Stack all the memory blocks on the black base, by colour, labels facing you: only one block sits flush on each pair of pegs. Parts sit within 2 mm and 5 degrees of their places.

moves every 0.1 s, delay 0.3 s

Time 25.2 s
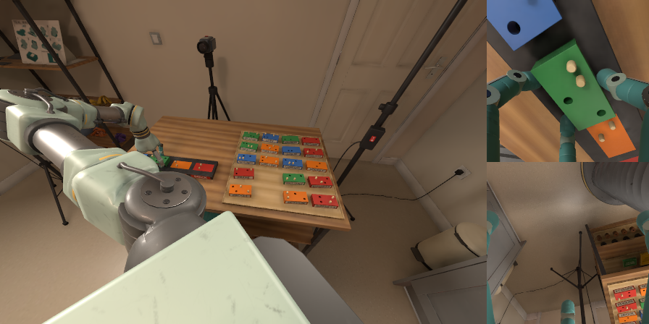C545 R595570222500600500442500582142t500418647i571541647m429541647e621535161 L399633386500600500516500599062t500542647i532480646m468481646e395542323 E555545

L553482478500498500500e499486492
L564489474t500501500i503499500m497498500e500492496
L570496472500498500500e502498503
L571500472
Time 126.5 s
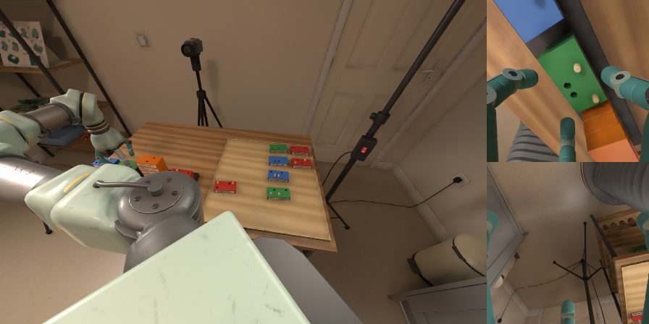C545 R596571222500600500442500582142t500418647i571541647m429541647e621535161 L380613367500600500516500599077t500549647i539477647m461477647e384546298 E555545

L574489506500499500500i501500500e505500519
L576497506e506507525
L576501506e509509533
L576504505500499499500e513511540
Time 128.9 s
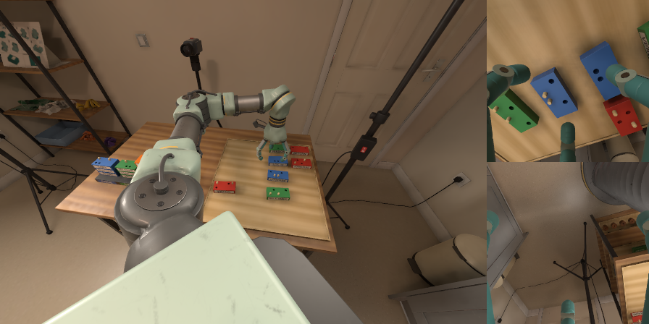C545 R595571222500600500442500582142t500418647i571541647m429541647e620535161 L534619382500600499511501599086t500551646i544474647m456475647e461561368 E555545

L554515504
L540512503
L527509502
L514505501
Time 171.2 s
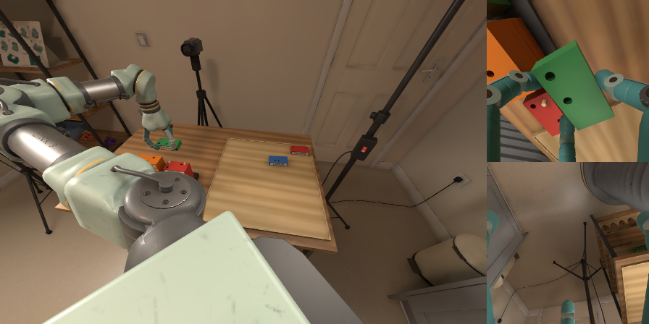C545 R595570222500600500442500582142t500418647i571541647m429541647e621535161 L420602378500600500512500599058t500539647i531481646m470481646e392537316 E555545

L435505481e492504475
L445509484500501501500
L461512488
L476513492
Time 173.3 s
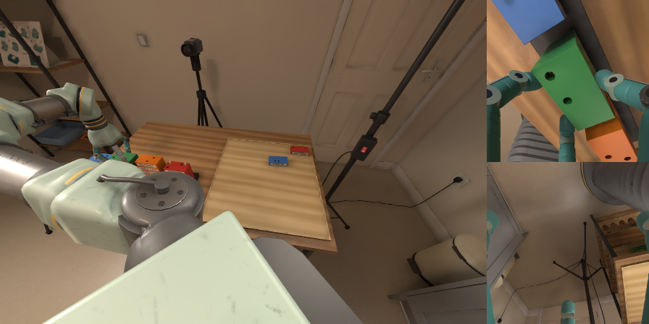C545 R596570222500600500442500582142t500418647i571541647m429541647e621535161 L379611367499600499515501599058t500539647i531481646m470481646e385539299 E555545

L500500498t500499500i500501500m500500501
Lt500501500i501499500m499499500
L500497499t500503500i503499500m497499500
L501486499t500504500i504498500m496498500
L506475500t500507500i508496500m492496500
L523472501t500508500i511494500m489495500e503486500
L543476504e503490503
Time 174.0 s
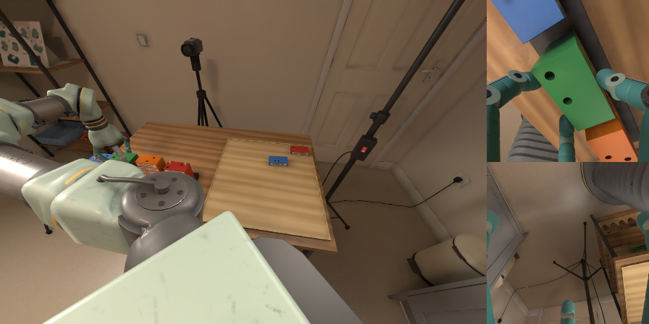C545 R596570222500600500442500582142t500418647i571541647m429541647e621535161 L379611367499600499515501599061t500542647i532480646m469480646e385539299 E555545

L561485507
L571492509500499500500
L577498509i501500500
L578502509500498499500e509507531
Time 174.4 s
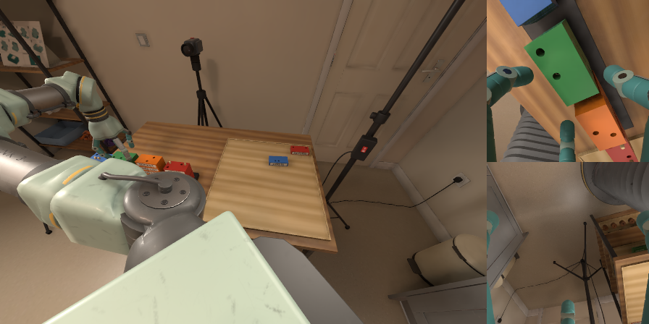C545 R596570222500600500442500582142t500418647i571541647m429541647e621535161 L387603368499600499515501599082t500550647i542475646m459476646e386534299 E555545

L578504509e511511536
L578506509e515516543
L578506509500499499500e520516548
L578508509e525516551
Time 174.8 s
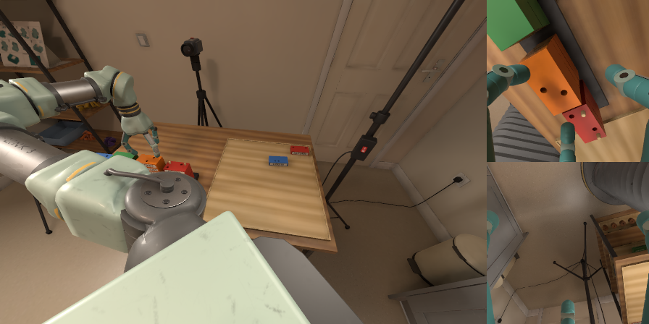C545 R596570222500600500442500582142t500418647i571541647m429541647e621535161 L413602372498600499514501599085t500551647i544474646m457475646e389533307 E555545

L578509509501499499500e530518553
L578510509501499499500
L578510509
L578511509500498500500
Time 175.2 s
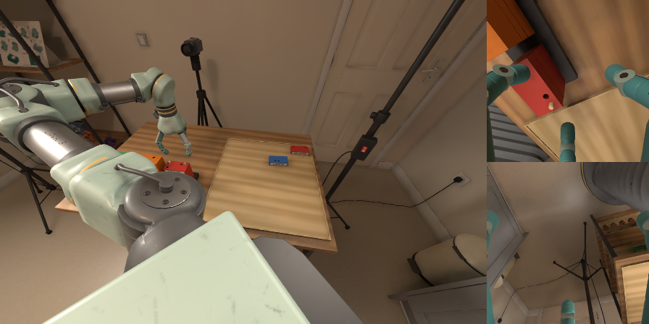C545 R595570222500600500442500582142t500418647i571541647m429541647e621535161 L441604376499600499512501599085t500551647i544474646m457475646e395539324 E555545

L577512509
L577513508
L577514508501499499500
L577515508501499499500
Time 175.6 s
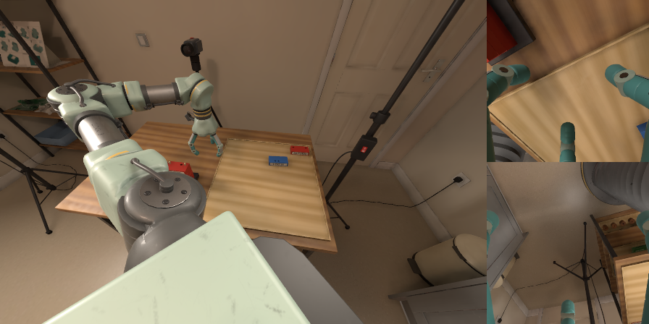C545 R595570222500600500442500582142t500418647i571541647m429541647e621535161 L469609379499600499511501599085t500551647i544474646m457475646e409546343 E555545

L576516509501499499500
L576517509e571522527
L576518509501499499500e573521521
L574519508e573520515
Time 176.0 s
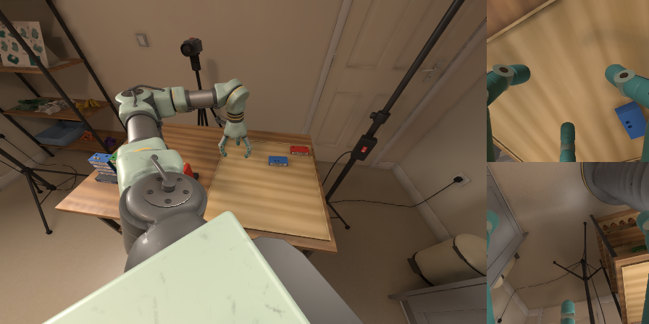C545 R595570222500600500442500582142t500418647i571541647m429541647e620535161 L496614383499600499509501600085t500551647i544474646m457475646e430555359 E555545

L565519507501499500500e567519509
L554518505501499500500e557516504
L540515504e543511501
L528511503
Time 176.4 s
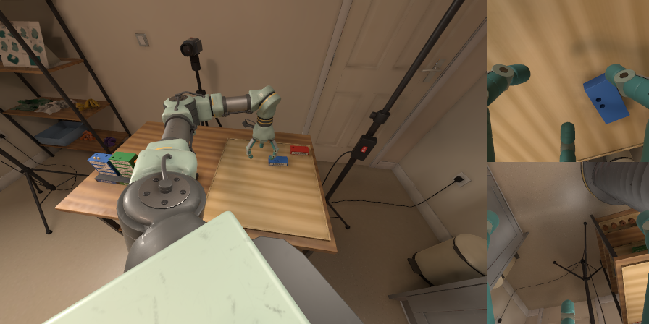C545 R595570222500600500442500582142t500418647i571541647m429541647e620535161 L523621387500600499508501600085t500551647i544474646m457475646e456563367 E555545

L515506501
L506502500
hold
hold
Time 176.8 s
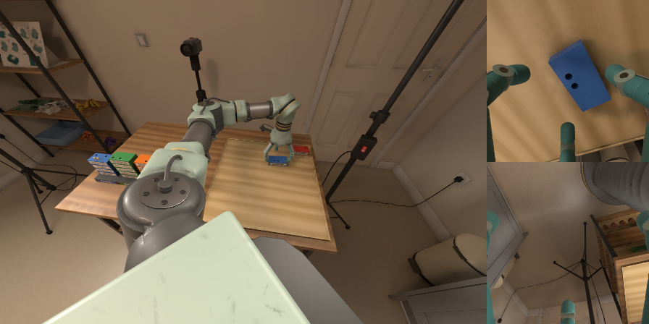C545 R595570222500600500442500582142t500418647i571541647m429541647e620535161 L540627388499600500507500600085t500551647i544474646m457475646e472567368 E555545

hold
L499509499500499499500t500499499i498501500m502501500
L499518499t500495499i494504500m506504500
L498523499t500499500i498501500m501501500
L499519499t500495500i494504500m506504500
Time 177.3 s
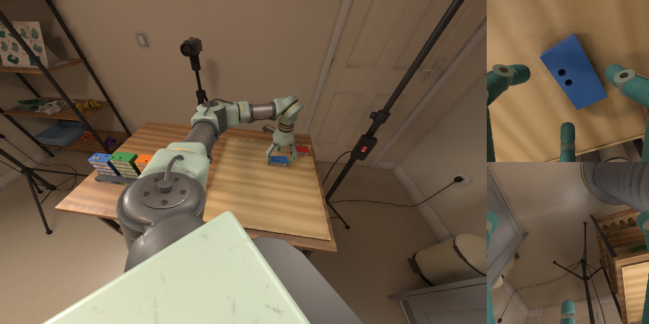C545 R595570222500600500442500582142t500418647i571541647m429541647e620535161 L542628389500600500507500600085t500551647i544474646m457475646e474567368 E555545

L499511500t500499500i501500500m499500500
Li501500500
Li502499500
hold
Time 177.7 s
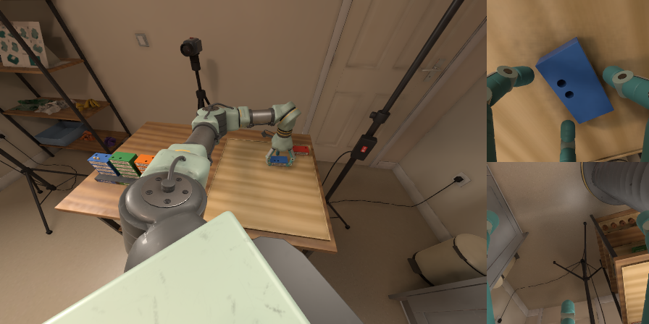C545 R595570222500600500442500582142t500418647i571541647m429541647e620535161 L541635389500600500507500600077t500548646i540477646m460477646e474571367 E555545

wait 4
L499498499
hold
hold
L499499499t500492500i493504500m507504500
Lt500488500i489506500m511506500
Lt500492500i493504500m507503500
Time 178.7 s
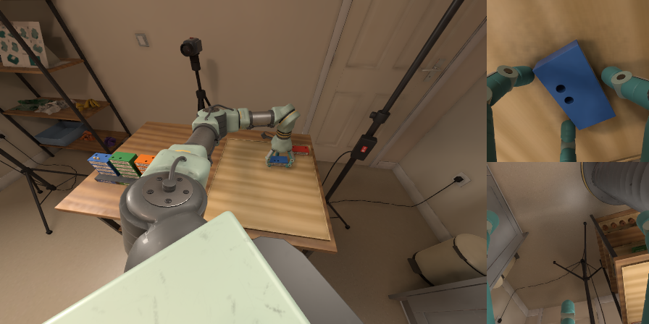C545 R595570222500600500442500582142t500418647i571541647m429541647e620535161 L541637389501600500507500600077t500547646i541477646m459477646e474572367 E555545

L499497499t500499500
L494492498t500499499i499502499m501502499
L487486498t500494499i495504499m504505499
L473481497i496504499
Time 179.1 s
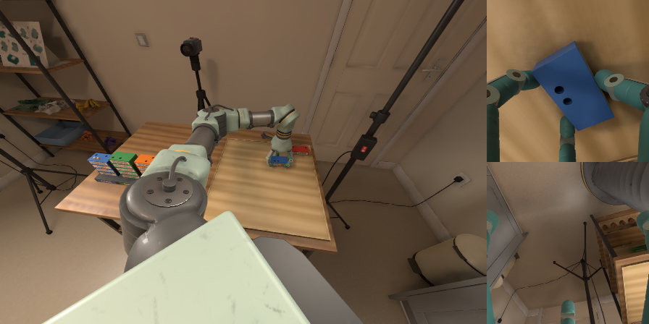C545 R595570222500600500442500582142t500418647i571541647m429541647e620535161 L541637389501600500507500600062t500539647i533480647m467480646e474572367 E555545

L460478495
L444476494i498504499m502503500
L433475493500501500500m501503500
L425475492m501504500
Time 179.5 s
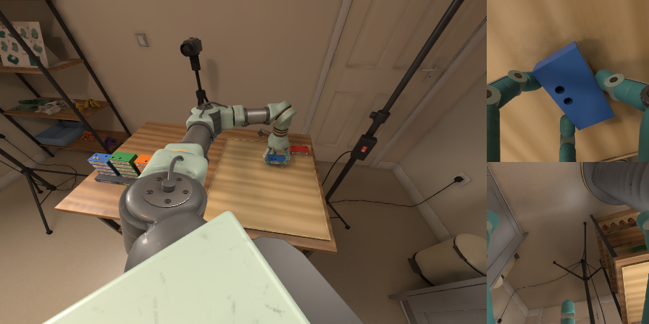C545 R595570222500600500442500582142t500418647i571541647m429541647e620535161 L535632388501600500507500600059t500540647i531481646m469481646e469570367 E555545

L423475492i499504500
L423475492499501501500
L424476492
L424476492
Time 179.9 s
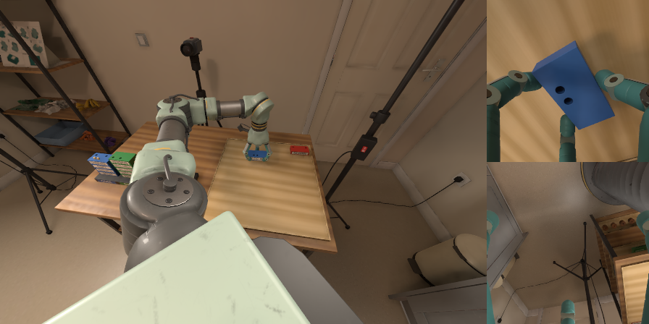C545 R595570222500600500442500582142t500418647i571541647m429541647e620535161 L512624386501600501507499600059t500540647i531481646m469482646e447563365 E555545

L424477491500501500500i500505499m501504499
L423478491500502500500
L423478491e451474454
L423479492
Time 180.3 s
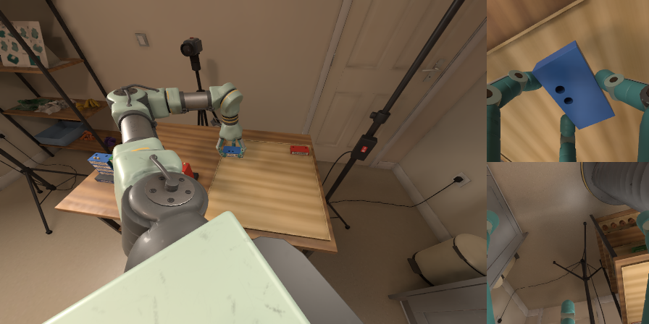C545 R595570222500600500442500582142t500418647i571541647m429541647e620535161 L485616384500600500508500600059t500540647i531481647m469482646e424552355 E555545

L423480491
L422481492500501500500
L422482492e472481453
L422482492500501501500e477484456
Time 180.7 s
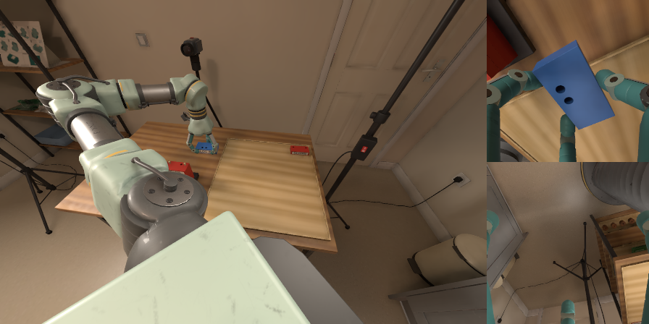C545 R595570222500600500442500582142t500418647i571541647m429541647e621535161 L458609381501600500510500599059t500540647i532482646m469482646e405542338 E555545

L422484491500501501500e482486460
L421485491e486486463
L421487491500501500500e489488467
L421489492500501500500e492491474
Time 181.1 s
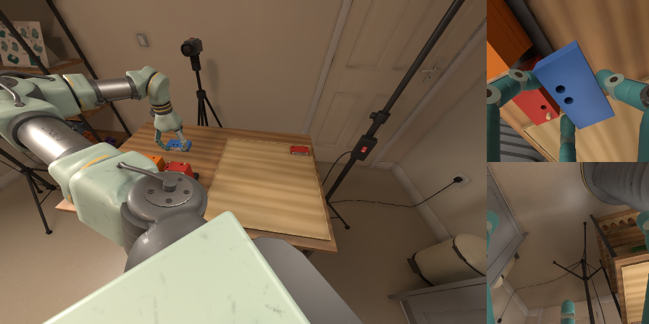C545 R595570222500600500442500582142t500418647i571541647m429541647e621535161 L430603379501600500511500599059t500540647i532482646m469482646e394535321 E555545

L421492491e494495480
L421495491500501501500e496498487
L420497491500502501500e498501494
L421502492e499507503
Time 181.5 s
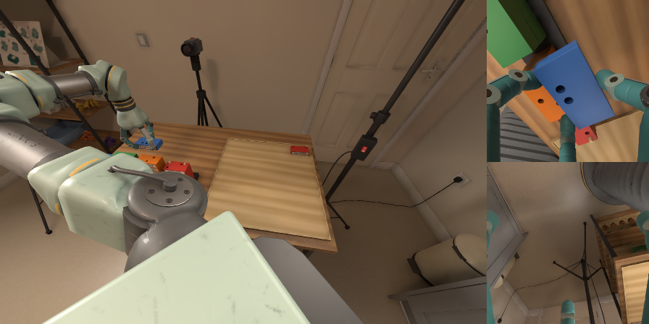C545 R595570222500600500442500582142t500418647i571541647m429541647e621535161 L402599376501600500512500599059t500540647i532482646m469482646e390530308 E555545

L423507492
L433512492
L444515493501501501500
L460516495
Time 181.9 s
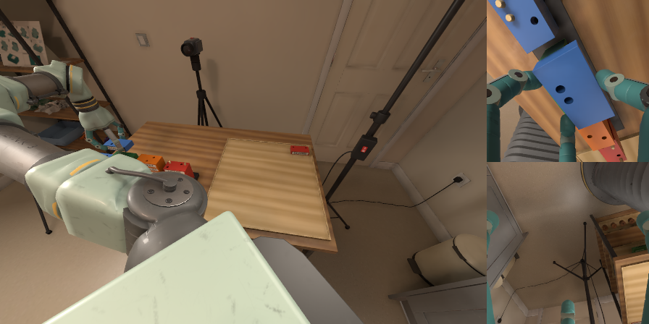C545 R596570222500600500442500582142t500418647i571541647m429541647e621535161 L373599374501600500514500599059t500540647i532482646m469482646e389531306 E555545

L474515497
L487510498
hold
hold
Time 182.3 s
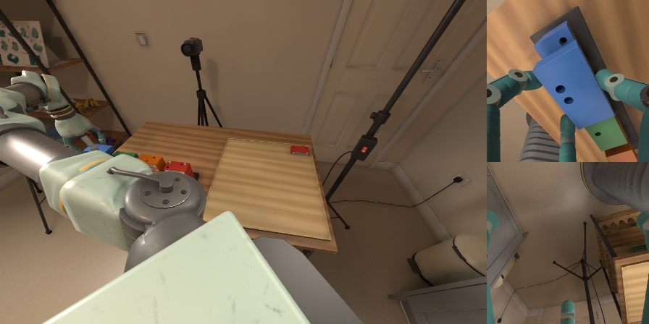C545 R596570222500600500442500582142t500418647i571541647m429541647e621535161 L354605371501600500515500599059t500540647i532482646m469482646e389537311 E555545

hold
L500498499
hold
L500499499500500499500
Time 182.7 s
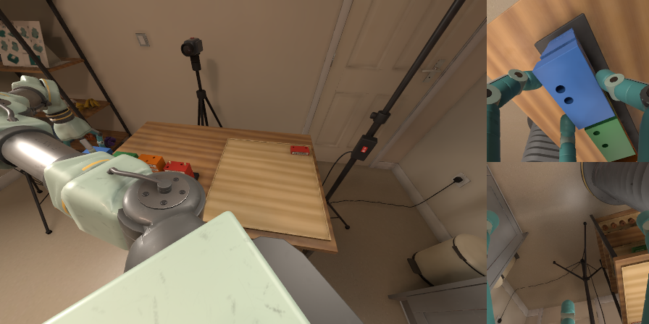C545 R596570222500600500442500582142t500418647i571541647m429541647e621535161 L352607371500600500515500599059t500540647i532482646m469482646e390540312 E555545

L500501498500500498500
L500503498
L499505498500500498500
L499505498
L499505498
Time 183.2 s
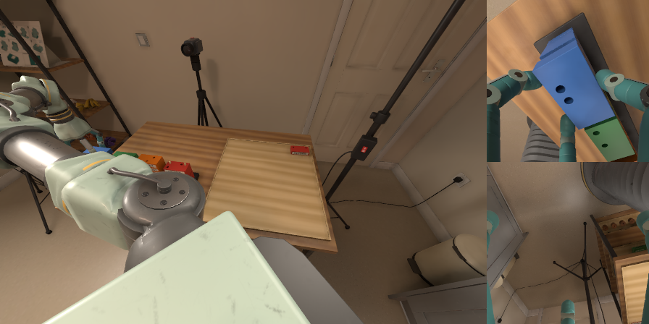C545 R596570222500600500442500582142t500418647i571541647m429541647e621535161 L352608371502600500515500599059t500540647i532482646m469482646e390540313 E555545

L500505499
hold
hold
hold
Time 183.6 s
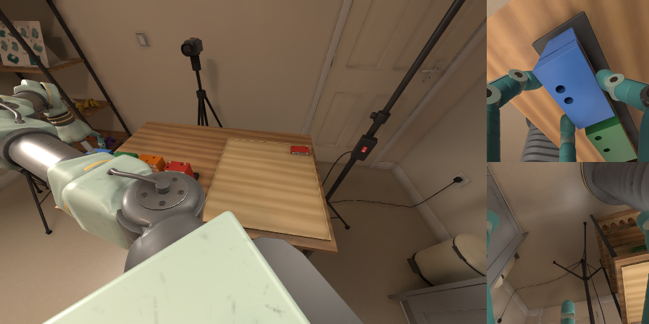C545 R596570222500600500442500582142t500418647i571541647m429541647e621535161 L352610371503600500515500599059t500540647i532482646m469482646e390542314 E555545

hold
hold
L500499498
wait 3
L500500498t500497499i499502500m500502500
Lt500499500i499500500m500500501
Lt500501500i501499500m499499500
L500497499t500502500i503499500m497499500
L500486499t500504500i505498500m496498500
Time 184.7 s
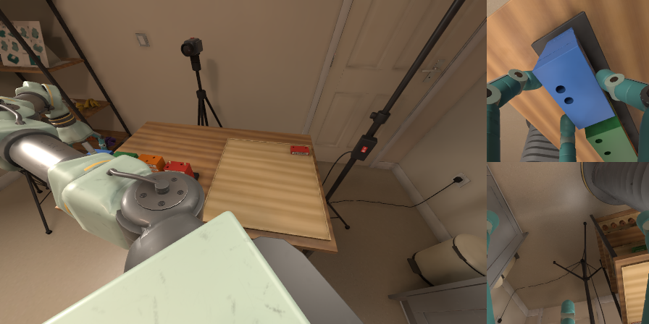C545 R596570222500600500442500582142t500418647i571541647m429541647e621535161 L352611371503600500515500599059t500540647i532482646m469482646e390543314 E555545

L503475500t500508500i508496500m491495500
L520472503t500508500i510494500m490494500
L541477507m492495500e498479483
L562486512e497483483
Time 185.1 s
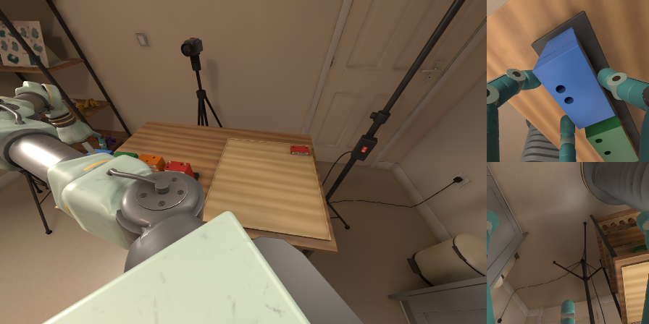C545 R596570222500600500442500582142t500418647i571541647m429541647e621535161 L352610371503600500515500599064t500543647i534481646m467480646e390542314 E555545

L572492514e499487489
L577498516500500500500m499500500e501493498
L578501516500499500500m499500500e503498506
L578503516
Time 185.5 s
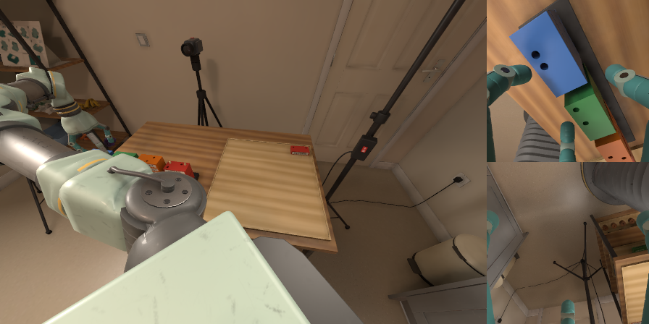C545 R596570222500600500442500582142t500418647i571541647m429541647e621535161 L364602374503600500515500599084t500551647i543475646m457475647e389535309 E555545

L578504516
L578505515
L578507515e513509532
L577508515500499500500e516512536
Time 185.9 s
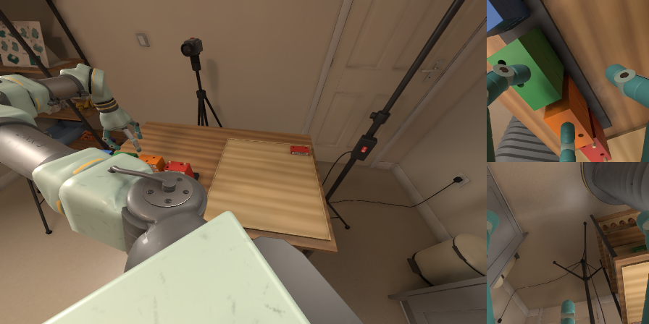C545 R596570222500600500442500582142t500418647i571541647m429541647e621535161 L392602380502600500514500599085t500551647i544475646m456475646e390533310 E555545

L577509516e519515539
L577510516e525515544
L577510516e529516545
L577511515e533521546
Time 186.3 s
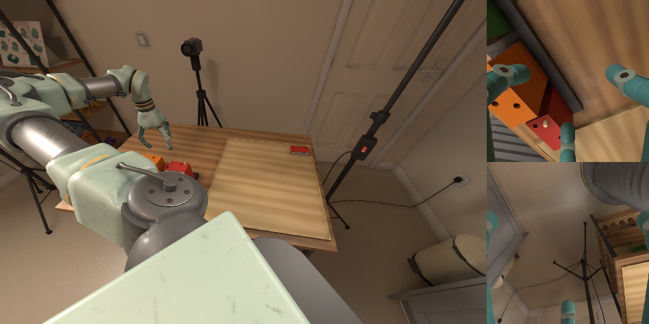C545 R595570222500600500442500582142t500418647i571541647m429541647e621535161 L419605386502600500514500599085t500551647i544475646m456475646e394535321 E555545

L578511515501499500500
L577511515
L577512515
L576512515
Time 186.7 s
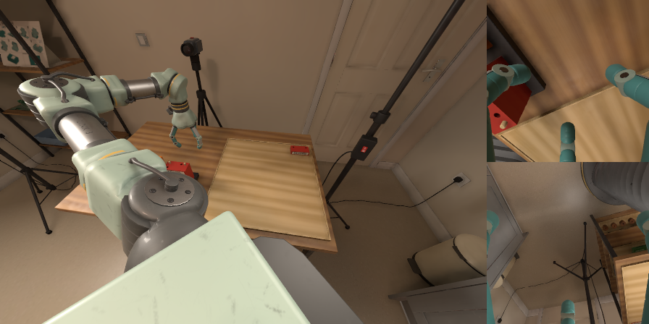C545 R595570222500600500442500582142t500418647i571541647m429541647e621535161 L447609392501600500513500599085t500551647i544475646m456475646e404540336 E555545

L577513515500500500500
L577513516
L577513516
L577513515501499500500
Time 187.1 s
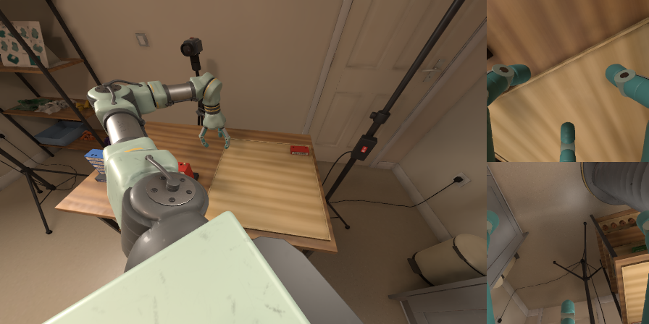C545 R595570222500600500442500582142t500418647i571541647m429541647e621535161 L475614398501600500512500599085t500551647i544475646m456475646e420550352 E555545

L576512515e576521521
L576513515e580515516
L575512515
L568511513501500500500
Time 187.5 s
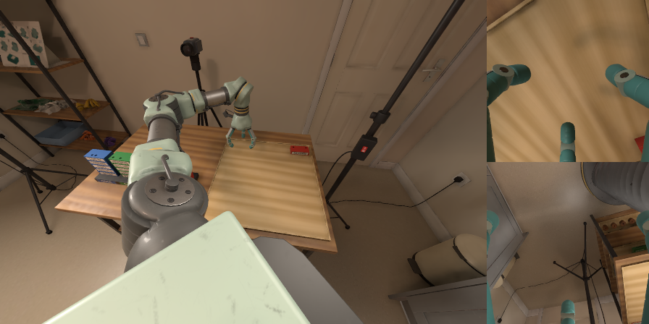C545 R595570222500600500442500582142t500418647i571541647m429541647e620535161 L502619404501600500512500599085t500551647i544475646m456475646e443561364 E555545

L557508511
L542506508
L529504505501500500500
L515502502
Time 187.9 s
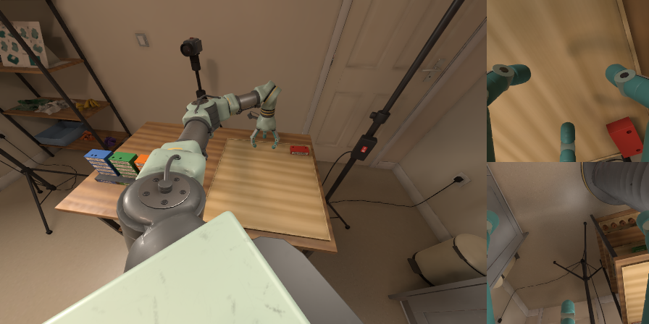C545 R595570222500600500442500582142t500418647i571541647m429541647e620535161 L529625410500600499511500599085t500551647i544475646m456475646e471566368 E555545

L506500501
hold
hold
hold
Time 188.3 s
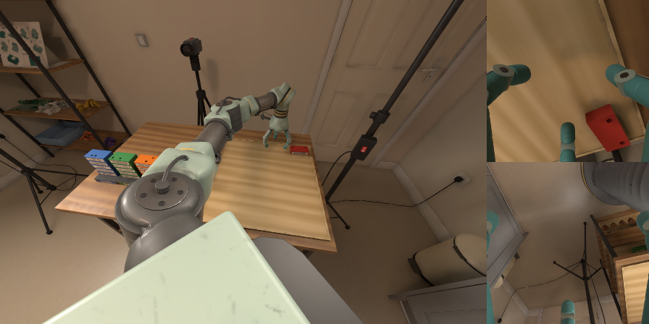C545 R595570222500600500442500582142t500418647i571541647m429541647e620535161 L541627412500600500511500599085t500551647i544475646m456475646e486566367 E555545

B501499500
B507494500
B517483500
B529472500
